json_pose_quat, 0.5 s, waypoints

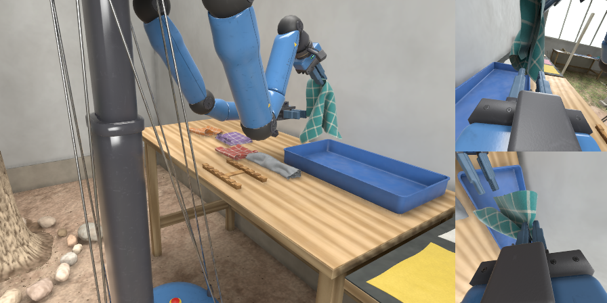R 567 -55 347, 70 0 -71, 71 0 70, 10. L 569 27 207, 0 -99 12, -100 0 1, 25. Base. Camera -333 -854 478, 52 79 -32, 84 -54 1
{"right": {"position": [0.567, -0.055, 0.347], "rotation": [0.268, 0.656, 0.653, 0.267], "gripper": 0.010}, "left": {"position": [0.569, 0.027, 0.207], "rotation": [0.530, 0.471, -0.469, 0.527], "gripper": 0.025}, "base": [0.000, 0.000, 0.000]}

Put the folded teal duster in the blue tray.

{"right": {"position": [0.567, -0.055, 0.348], "gripper": 0.006}, "left": {"position": [0.570, -0.014, 0.211]}}
